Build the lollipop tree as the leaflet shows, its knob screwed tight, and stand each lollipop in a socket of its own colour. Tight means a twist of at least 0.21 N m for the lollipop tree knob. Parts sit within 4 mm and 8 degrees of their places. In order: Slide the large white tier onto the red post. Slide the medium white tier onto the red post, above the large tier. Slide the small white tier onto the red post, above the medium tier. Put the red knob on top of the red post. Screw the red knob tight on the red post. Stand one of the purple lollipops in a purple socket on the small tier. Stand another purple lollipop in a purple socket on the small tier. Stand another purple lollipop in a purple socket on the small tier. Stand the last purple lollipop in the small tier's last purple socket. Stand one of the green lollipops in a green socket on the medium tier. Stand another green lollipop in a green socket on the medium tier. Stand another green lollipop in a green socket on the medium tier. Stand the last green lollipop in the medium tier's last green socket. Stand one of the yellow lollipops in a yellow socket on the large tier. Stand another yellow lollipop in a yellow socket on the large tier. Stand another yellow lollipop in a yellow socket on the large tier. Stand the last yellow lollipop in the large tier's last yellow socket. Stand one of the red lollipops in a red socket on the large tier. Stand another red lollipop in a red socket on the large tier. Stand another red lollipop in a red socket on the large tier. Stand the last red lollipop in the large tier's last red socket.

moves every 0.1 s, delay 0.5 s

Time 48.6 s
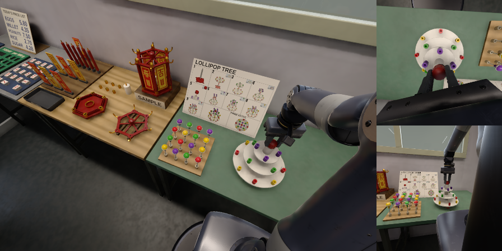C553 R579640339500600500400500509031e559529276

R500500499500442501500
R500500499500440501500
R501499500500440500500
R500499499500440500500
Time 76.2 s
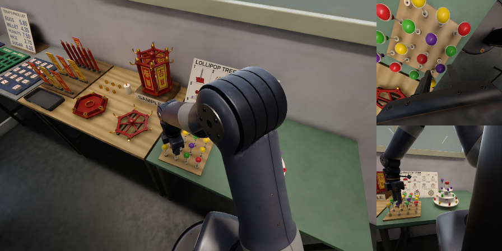C553 R487662345500600500539499408041e518544295

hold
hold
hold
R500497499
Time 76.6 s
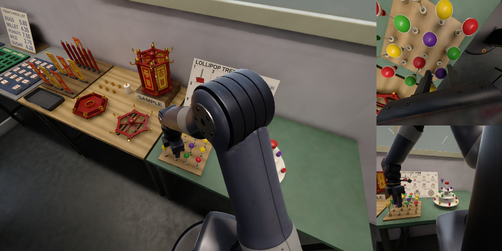C553 R487667345500600500539500408041e517546297

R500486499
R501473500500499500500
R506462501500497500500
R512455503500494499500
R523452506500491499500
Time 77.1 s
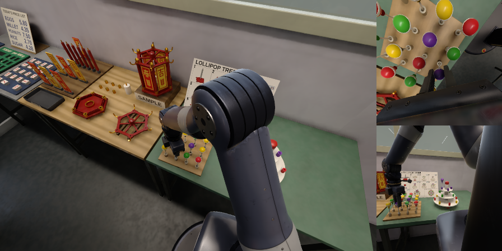C553 R487667345500600500539500408025e517546297

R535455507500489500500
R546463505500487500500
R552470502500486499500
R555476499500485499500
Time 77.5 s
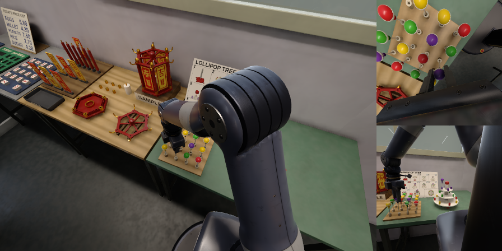C553 R487657346500600500540500409026e520541293

R557481496500484499500
R558486492500484499500
R559489488500484499500
R559491485500485499500
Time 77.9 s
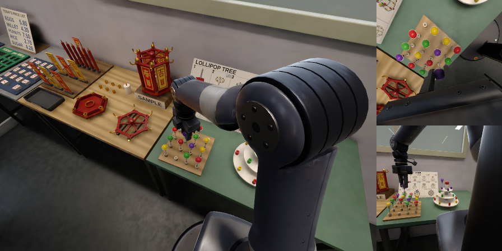C553 R501638348500600500555500416025e531533284

R559493483500485499500
R558495480500486500500
R556497478500487500500
R555500476500489499500
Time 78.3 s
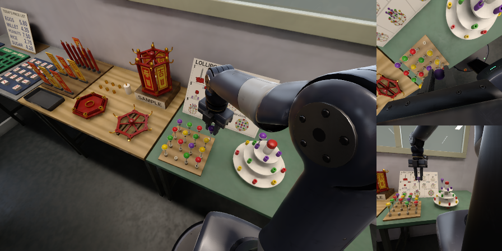C553 R526630347500600501573500431025e542528276

R551502476500492499500
R539504480500495499500
R526506486
R513504493
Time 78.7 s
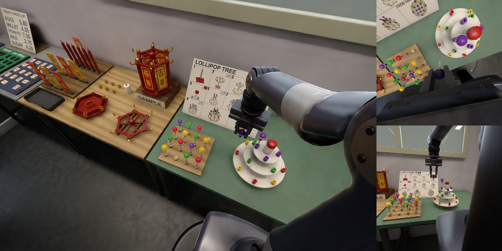C553 R551626340500600501586501449025e549525266

R505502497
hold
hold
hold
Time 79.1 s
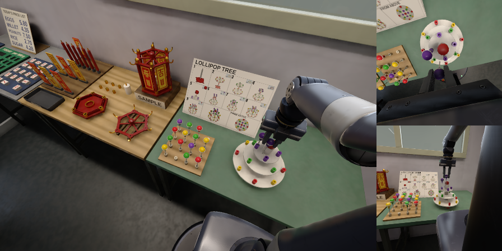C553 R571627331500600502592501461025e552524260

hold
R500500500
hold
R500500500
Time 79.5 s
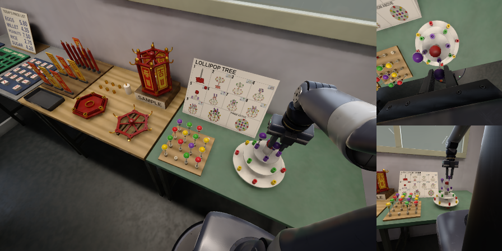C553 R575628329501600502592500461025e553524260

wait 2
R500501501
R500503501
R500508500
R500512499
R500512500
R500511500
R500508500
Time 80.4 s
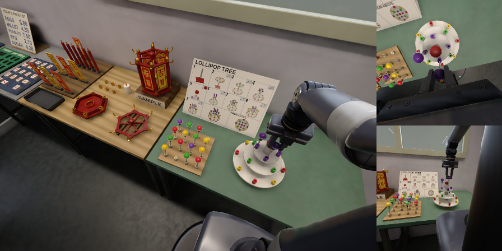C553 R575629330501600502592500461025e553524261

R500504499500500500516
hold
hold
hold
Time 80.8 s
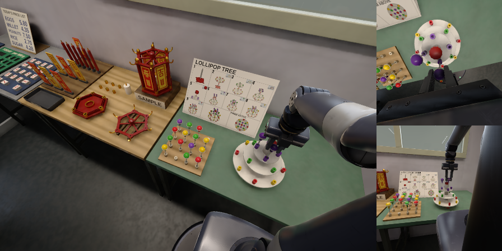C553 R575633330501600502592500461025e554525264

R501497500
R501487500
R499476500500499500500
R494473501500498500500
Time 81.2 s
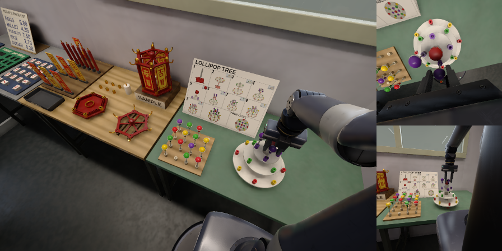C553 R574635330501600501592500461039e554525265

R487477503500496500500
R472487509500492501500
R458497514500489501500
R450507516499486500500
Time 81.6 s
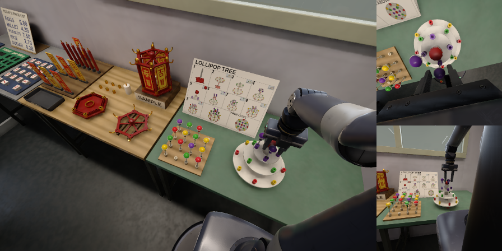C553 R575633330501600502592500461041e554525263

R447513517499484500500
R446518517500482501500
R447521516500480501500
R448524516500480501500
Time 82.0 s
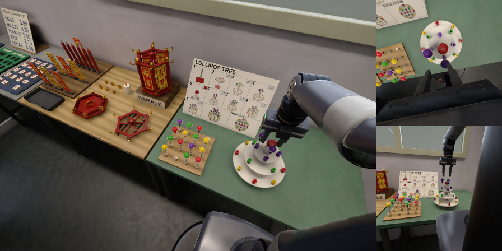C553 R568624332501600502595500468041e551524259

R448526516500480501500
R449529516500481501500
R452531515500482501500
R454534514500485501500
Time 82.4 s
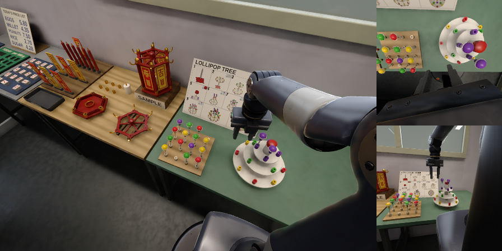C553 R545629339501600501600499491041e548526267

R459535512500488501500
R471533509500492501500
R483527505501496500500
R493515502
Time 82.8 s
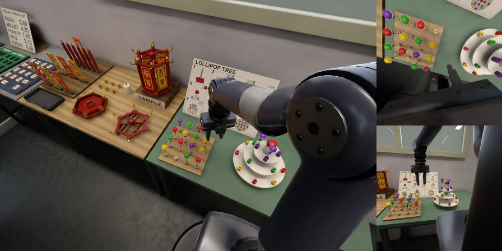C553 R523640346500600500598500520041e540530281

R499505500
R501500499500500501500
hold
hold
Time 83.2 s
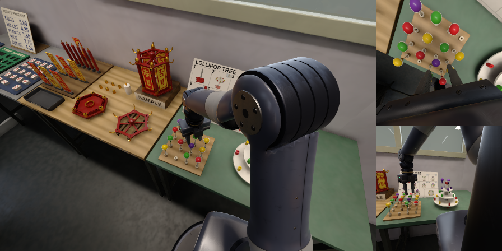C553 R505654351500600499593500538041e529539294

R500507499
R500515498
R500518498
R501515498
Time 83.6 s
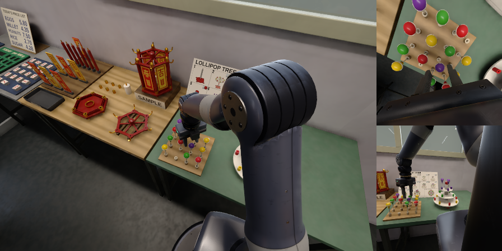C553 R503659352500600500592500539041e527541296

R501511499
R501506499500500500478
R500502499
R500500499
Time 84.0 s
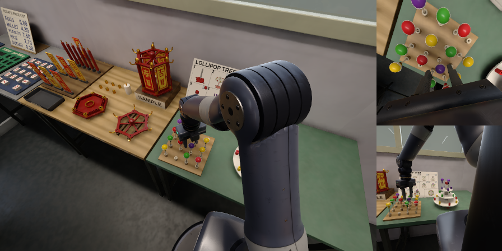C553 R503662352500600500592500539041e527543298

hold
R501497499
R501485499
R502471499500499500500
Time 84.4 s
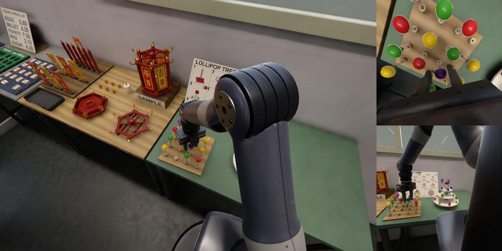C553 R503667352500600500592500539036e526545300

R505456499500497500500
R510447498500495500500
R520444496500493500500
R530444495499491500500
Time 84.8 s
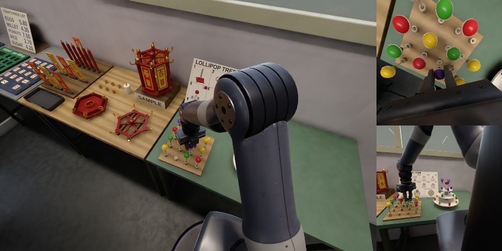C553 R503667351500600500592500539025e525545300

R538449493499489500500
R544453492499488499500
R549458490499488499500
R551462490499487499500
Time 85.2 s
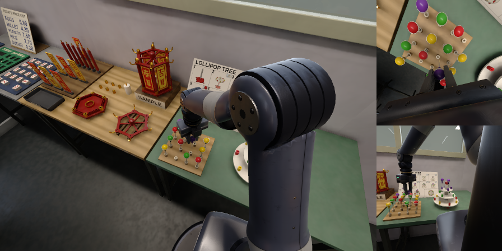C553 R505650351500600500590500543025e530537291

R555466489499486499500
R557469489499486499500
R558473488500486499500
R560477487500486499500
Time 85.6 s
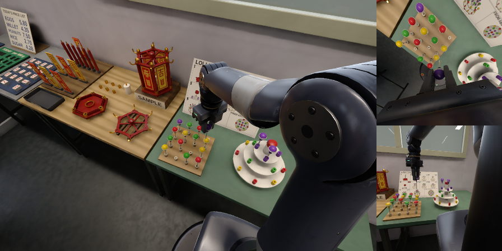C553 R521627349500600499582500557025e540529277

R562484486499487499500
R563492486499488499500
R559505487499489499500
R552518488500491499500
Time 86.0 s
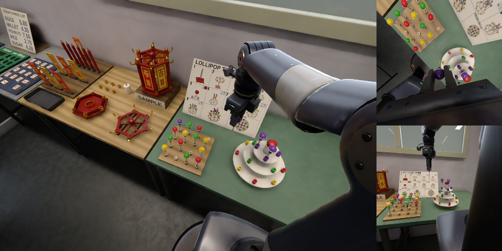C553 R544612344501600499569501572025e547525266

R540535491500492499500
R527547493500493499500
R515548496500495499500
R506538498500498499500
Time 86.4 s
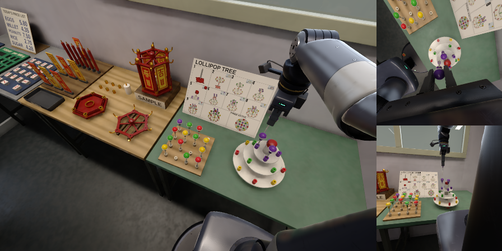C553 R570605339501600499554500584025e552524260

R502521499
R500507499
hold
hold
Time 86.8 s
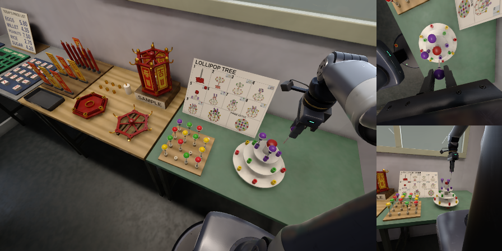C553 R587618335502600499543500590025e556525264

R500501499
R500503499
R500508499
R500512499
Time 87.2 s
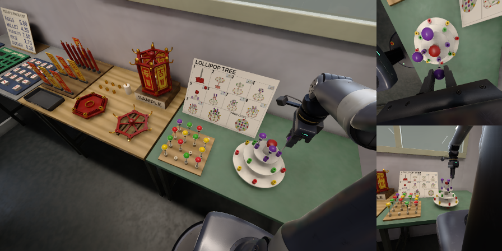C553 R589628334503600499541500591025e558527269

R500513499
R500511499
R500507500
R500503500500500500516
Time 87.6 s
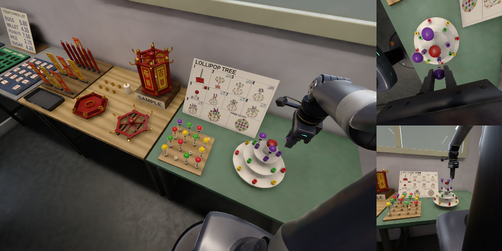C553 R589629334503600499541500591025e559527269

hold
R500500499
hold
R501497499
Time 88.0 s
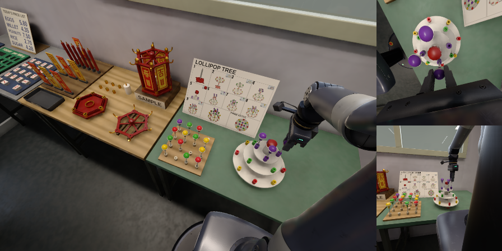C553 R589635334503600499541500591025e560527271

R501486499
R499475500
R492473504500498500500
R482478510500496500500
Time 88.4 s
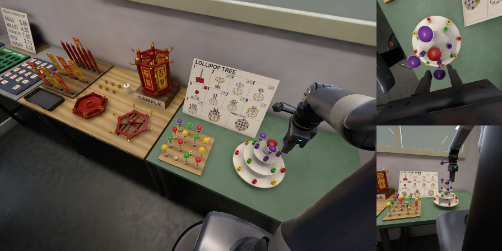C553 R589635334503600499541500591041e560528272

R467486518500494500500
R453492525500491501500
R446499528500489501500
R445504529500488501500
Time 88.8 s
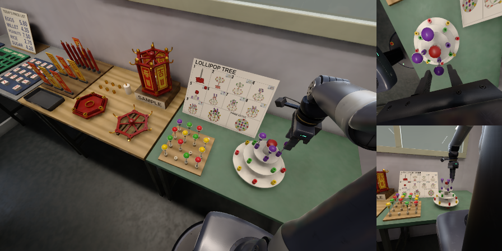C553 R588628335503600499541500591041e559527269

R445508529500486501500
R445510529501485501500
R445512529501485501500
R445514528500485502500
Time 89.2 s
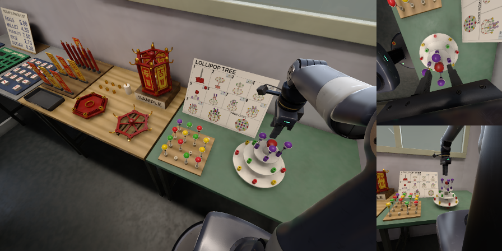C553 R572623344503600499530500595041e555526270

R446516528500484502500
R447517528501484501500
R446520528501485501500
R447522527500486501500
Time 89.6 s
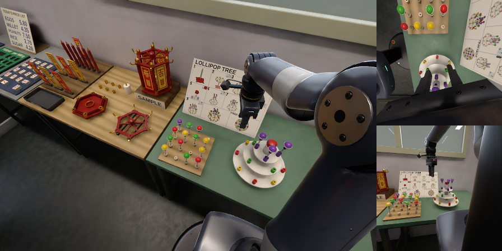C553 R548626356503600500510500600041e549530279

R448524527500486502500
R450527526500487502500
R454531524501490501500
R458535522501492501500
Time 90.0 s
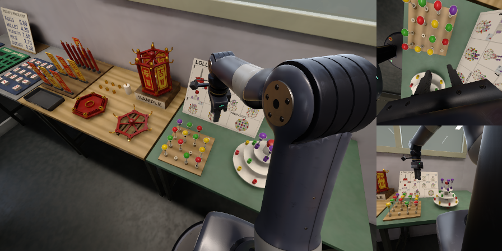C553 R524633369502600500486500599041e540537292

R469535516501494501500
R483530509
R494517503
R499506501
